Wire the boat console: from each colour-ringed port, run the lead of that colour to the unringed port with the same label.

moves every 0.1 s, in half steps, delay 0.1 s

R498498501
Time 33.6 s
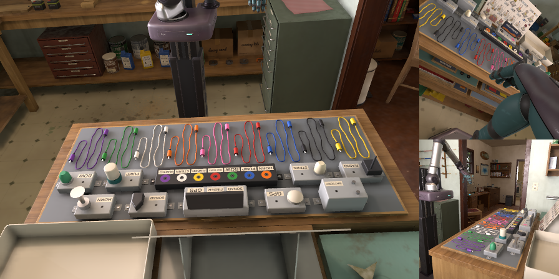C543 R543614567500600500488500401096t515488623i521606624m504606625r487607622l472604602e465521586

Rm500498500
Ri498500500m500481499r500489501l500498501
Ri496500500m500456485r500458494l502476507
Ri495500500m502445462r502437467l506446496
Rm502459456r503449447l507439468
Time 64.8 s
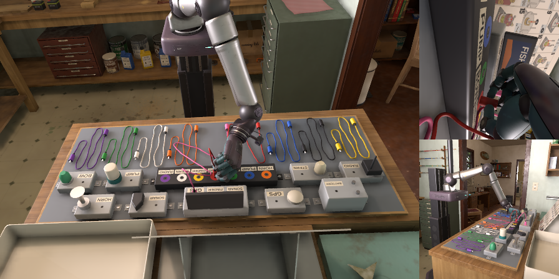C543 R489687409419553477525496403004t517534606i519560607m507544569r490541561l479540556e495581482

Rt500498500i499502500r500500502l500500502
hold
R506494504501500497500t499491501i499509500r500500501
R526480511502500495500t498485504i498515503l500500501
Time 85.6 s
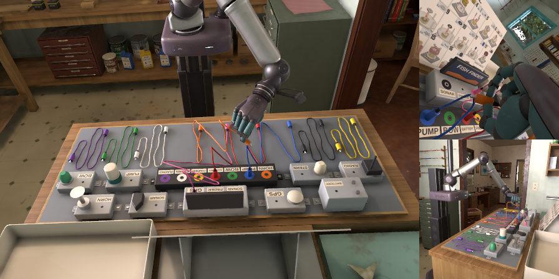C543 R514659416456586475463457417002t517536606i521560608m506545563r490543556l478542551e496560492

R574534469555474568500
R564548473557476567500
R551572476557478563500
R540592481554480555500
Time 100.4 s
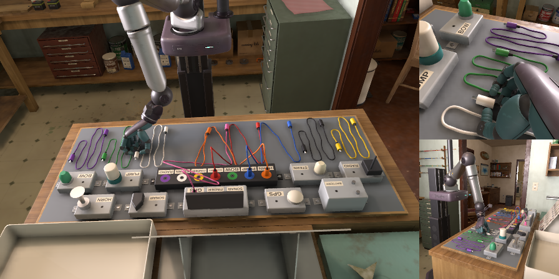C543 R420698444504584447400505501011t517528606i518566607m506543575r490540565l478539559e432569489

Rt501505500i500496501
R501504502
Ri500496500
Rt500502500i500501500
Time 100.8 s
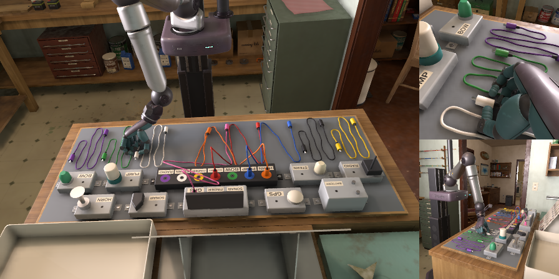C543 R419698444503585447400505502007t518532606i518564608m506543575r490540566l478539559e432570489

hold
Rt500501500
Rt500498499i500498499m500500499r500500499
Rt501502498i501493498m500500497r500500498l501500499
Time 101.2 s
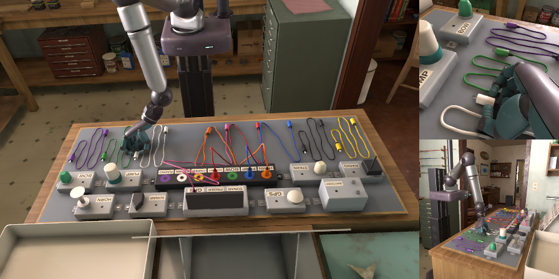C543 R420698444503585447400505501005t518534606i518564608m506543575r490540566l478539559e432570489

Rt501508496i502489496r500500497l501500497
Rt501511495i502488495m500500497r500500497
Rt501512495i502489495m500500497r500500497
Rm500500497r500500497l501501497
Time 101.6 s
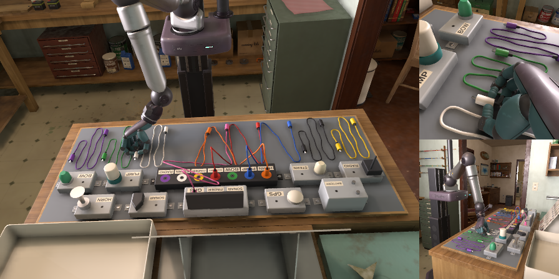C543 R419698444503585447400505501003t518534605i519559607m506543571r490540564l479539557e432570489

Rt501512494m500500497r500500497
Ri501488494m500500497r500500497
Rt501512494m500500497r500501497l500500498
hold
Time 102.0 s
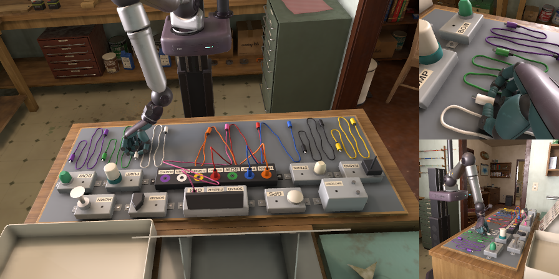C543 R420698444504585447400505501002t518535606i518560607m506544567r490540561l479540554e432570489

Rm500500497r500501497l500500498
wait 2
Rm500501499r500501498l500501499
hold
R503494501
R506466498503498503500
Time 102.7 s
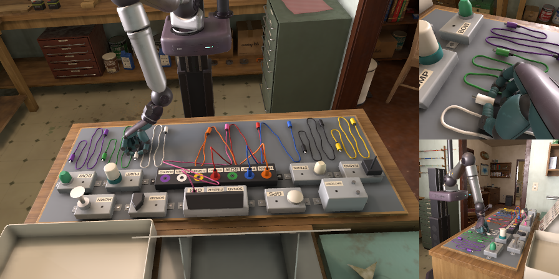C543 R420698443504584447400505501002t518535606i518560607m506544563r490542556l478541551e431570489

R518436490509492511500
R538410473519478529500
R561406459532466545500e607432502
R577412446539454557500e620446497
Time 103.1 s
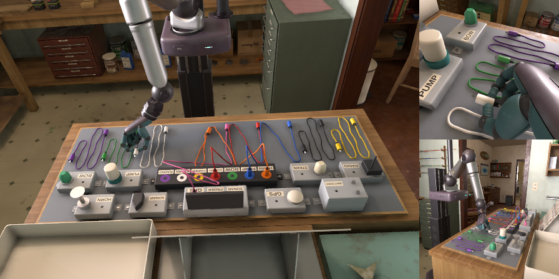C543 R422691442501587450400500497002t518535606i518560608m506544563r490542556l478541551e437563491

R584424442546450561500e613466495
R584434442546446563500
R582444443547444560500
R579452445547440558500
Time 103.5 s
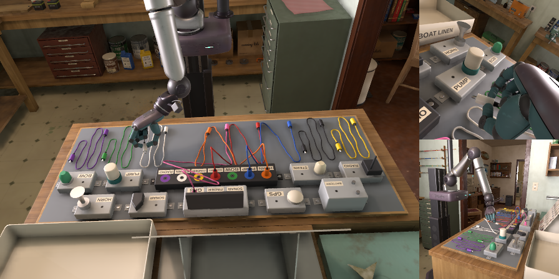C543 R433678434483594469409473469002t518535606i518560608m506544563r490542556l478541551e455556490

R574458449547438558500
R570464451544438557500
R567470452541436556500
R563476454541434554500
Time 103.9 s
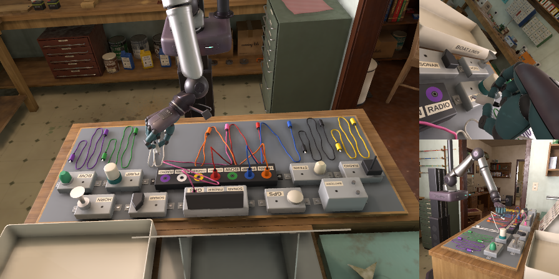C543 R445671425461591484436461434002t518535606i518560608m506544563r490542556l478541551e467555490

R560482457541434554500
R555490461539432555500
R550496464537432556500
R544508466536430554500
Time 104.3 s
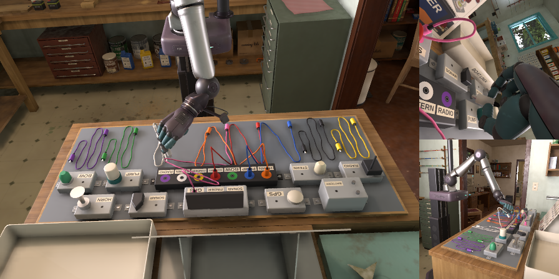C543 R454667418440579486477466409002t518535606i518560608m506544563r490542556l478541551e475556490

R539520468533430553500
R532542473531432552500
R521560478527438547500
R511572485519456533500
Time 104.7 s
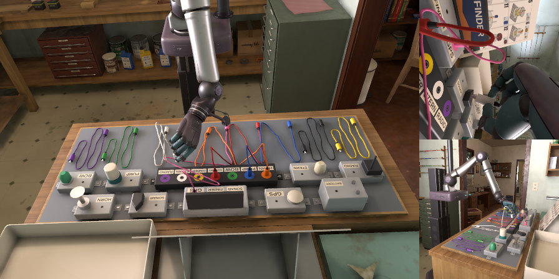C543 R460669412426562474521484404002t518535606i518560608m506544563r490542556l478541551e481559488

R501568491
R497548497
R498524501500496500500
hold
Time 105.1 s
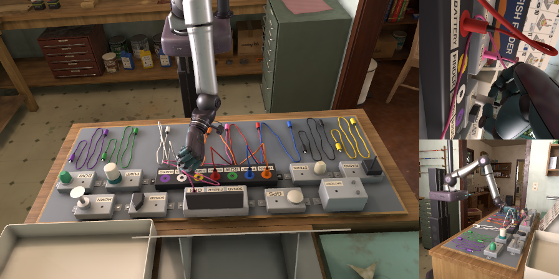C543 R462680409424554464541497409002t518535606i518560608m506544563r490542556l478541551e483568484

hold
hold
hold
hold
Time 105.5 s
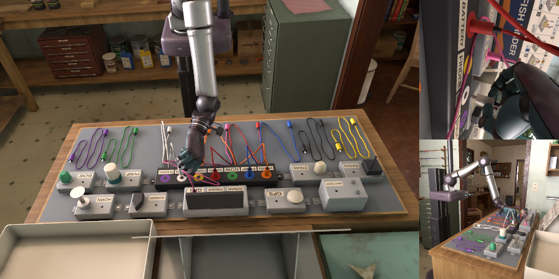C543 R462681409424554463541496409002t518535606i518560608m506544563r490542556l478541551e483568483

R496498502
R494498502
hold
hold
hold
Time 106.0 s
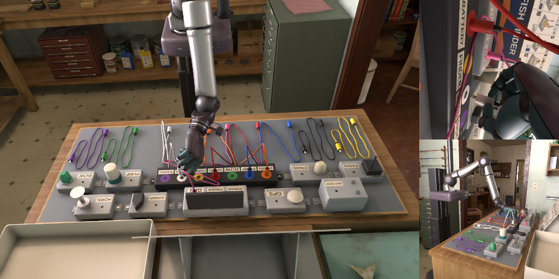C543 R461681409424554463541496409002t518535606i518560608m506544563r490542556l478541551e483568483

R498502501503500503500e494504496
R499504498506500504500e497504497
R499506498e498506496
R497506499
R498508501
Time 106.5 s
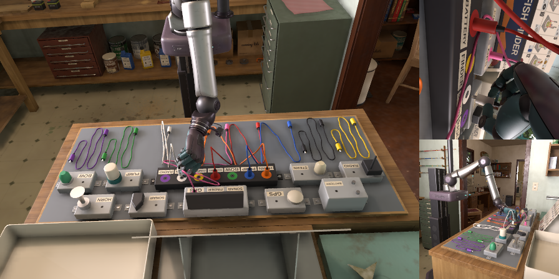C543 R461682409423554465541499409002t518535606i518560608m506544563r490542556l478541551e482569483

R498508501
R498510501
R499510503
hold
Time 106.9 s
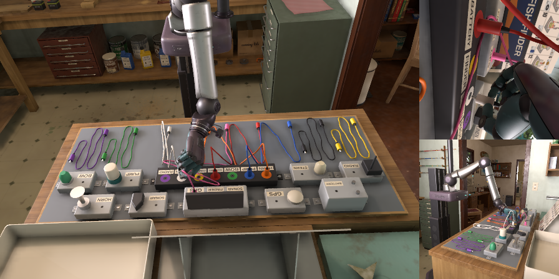C543 R461683408423554465541500409002t518535606i518560608m506544563r490542556l478541551e482570482

R499506503
R500504504
R500506504
hold
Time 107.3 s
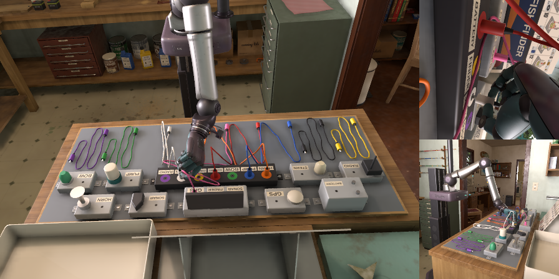C543 R461684409423553465541499409002t518535606i518560608m506544563r490542556l478541551e482571482

R500504504
hold
hold
R500504504t502519488i504482488r500501500l500501500
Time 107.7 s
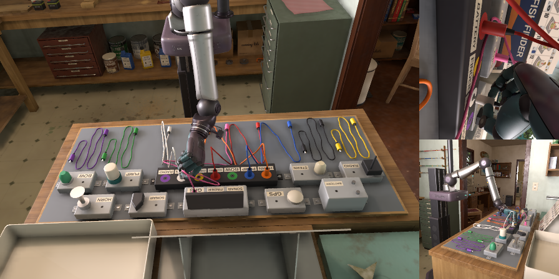C543 R462684409423553465541499409002t518535606i518560608m506544563r490542556l478541551e483571482

Rt503522485i505479485
R500508504t503523485i505478485
R500510504
R500514504
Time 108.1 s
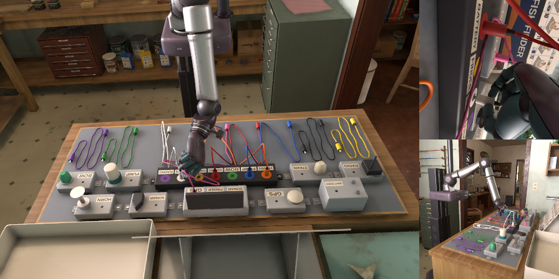C543 R462685409423553465541499409002t517536606i518560608m506544563r490543556l478542551e483571482

R498516505i505477484
R499518507
R499518507
R499516507
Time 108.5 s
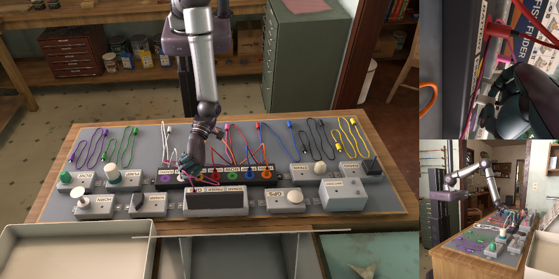C543 R462686409423553465541499409001t516536606i518560608m506544563r490543556l478542551e483573481

R501518508
R501522508
R501524508
R501524508
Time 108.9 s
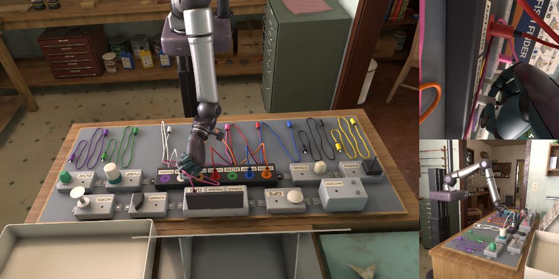C543 R462687409423553464541498409001t515537606i518560609m506544563r490543556l478542551e483574481

R499496503502500499500
hold
hold
hold
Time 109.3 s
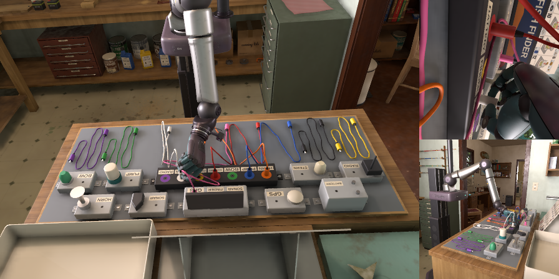C543 R462687409423554465541499409001t514537605i518560609m506544563r490543556l478542551e483574481

hold
hold
R501498506t502512493i502487492
R500498504502500499500t499500500i500499500
Rt500498500i500502500
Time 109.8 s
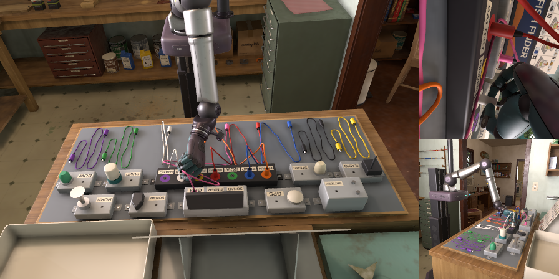C543 R462687409423553465541499409001t515536606i518560609m506544563r490543556l478542551e483573481

Rt500495501i500504500
Rt500495500i500504499
Rt500497500
Rt501498500m500499504r500498502l500499501
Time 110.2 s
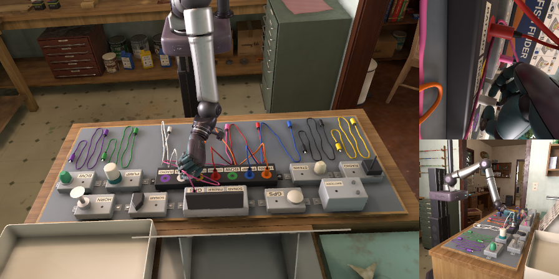C543 R462687409423554465541500409007t515532606i518564609m506544563r490543556l478542551e483573481

Rt502499500m500499507r500499504l501498505
R508490508t501489501i499510499m500499507r500497505l500499504
R527476517502500495500t499484504i497515502m500500506r500499506l501498504
R540454528509500481500t499485503i498513502m500500504l501498503
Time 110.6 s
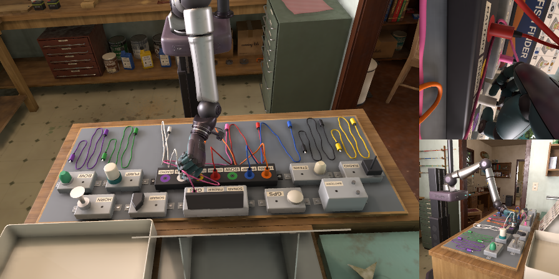C543 R462687409423554465541500409012t516528606i518567608m506543569r490541560l478540555e483573481

R541432541518500460500m500500503r500501503l501499503
R518416549524504440500r500500502
R484412555523512427500r500500502
R446418558514526427500l500500502
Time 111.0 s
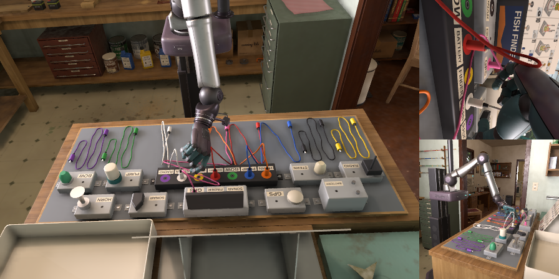C543 R468679415433568470541499409033t515514610i515580610m506543574r490541565l479539558e479559488

R413428561500544435500e376418572
R389440560488560446500l500500501e394442562
R375454559479570457500e411460551
R371468555474576463500e425476538
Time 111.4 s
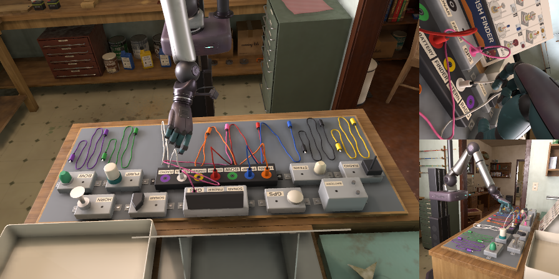C543 R459667424459589482520490403033t515514609i515580610m506543574r490540566l479539560e460544499

R371480550473576466500e432490529
R374488547471576467500e435498521
R375496544468576466500
R379504543468574466500t502511497i502488497
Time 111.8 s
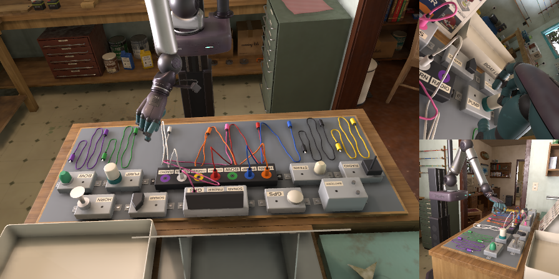C543 R439663432470594484476476406033t515514609i516580610m506543574r490540566l479539560e448541505

R383510541467574464500
R386516540467572462500t501510498
R392522537466572460500t500505499
R397530535465570458500t500501498i501495498m500500499r500500499l500500499
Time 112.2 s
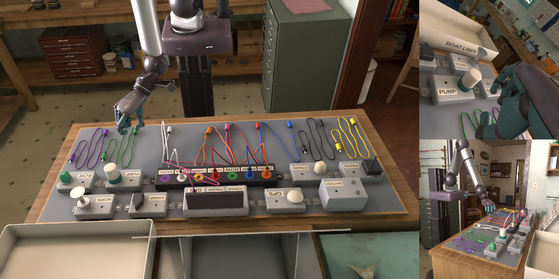C543 R421665438481595476436470429017t517524607i517569608m506543574r490540566l479539560e438543507

R403536533465570458500t500497499i500498500m500500501r499500500l501500500e420540512
R409546530466568456500t501501500
R416554527467568453500t500502501
R424568526467564453500t500509498i501491497m500500498r500500499l500501499
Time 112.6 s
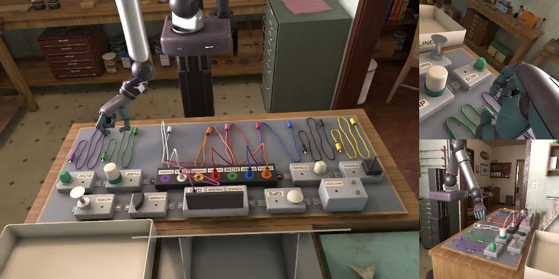C543 R405670443492593463409478465016t517524606i518566607m506543574r490540566l479539559e425549509

R435586521470562454500t500502500i500500501m500501500r501500500l500501500
R453594518477550462500i500502501
R472588512485532476500l500500501
R486566508493516488500
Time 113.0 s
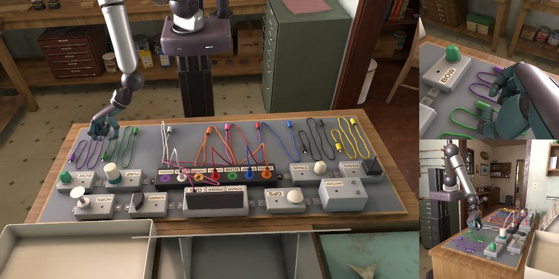C543 R395682446500586449400499500010t517529606i518565608m506544574r490540566l479540559e413560510

R495538504
hold
hold
hold
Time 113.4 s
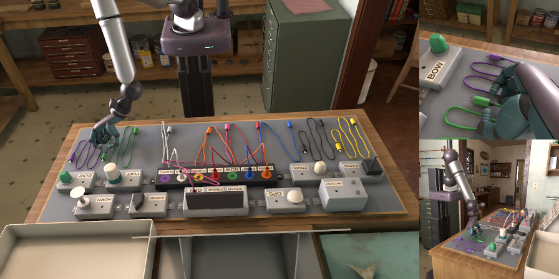C543 R393691446501585447400505507012t517528606i518566608m506544574r491540566l479539560e408567508

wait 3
R503498503
R505498502
hold
hold
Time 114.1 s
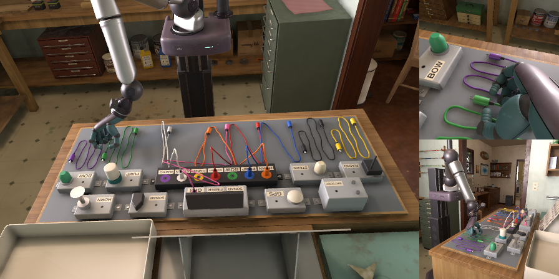C543 R393691446500585447400505507012t517528606i518566608m506544574r491540566l479539560e408567508

hold
hold
R490508496500496500500
R480516489500490500500
R477528488500490500500
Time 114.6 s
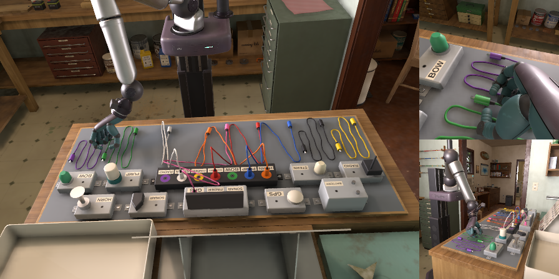C543 R393692446501585447400505506012t517528606i518566608m506544574r491540566l479539560e408568508

R485530489500492500500e478534500
R493532494e483534496
R499528498
R500520500
